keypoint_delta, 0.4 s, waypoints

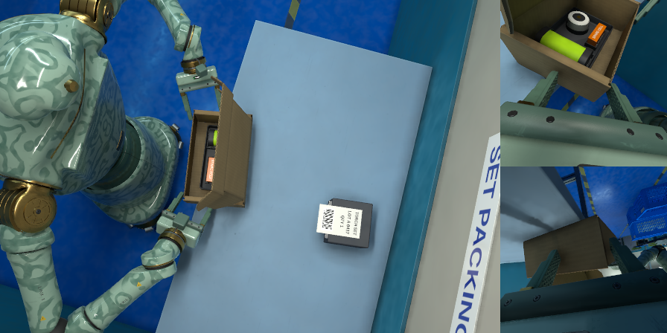R -164 1190 122, 33 56 76, -92 1 39, 79. L -140 1189 384, 18 57 -80, -98 0 -22, 79. Base. Camera 1241, -1 98 19, 100 1 0

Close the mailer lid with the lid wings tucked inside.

R527500491504500494507499500 L538501490495499501496499496
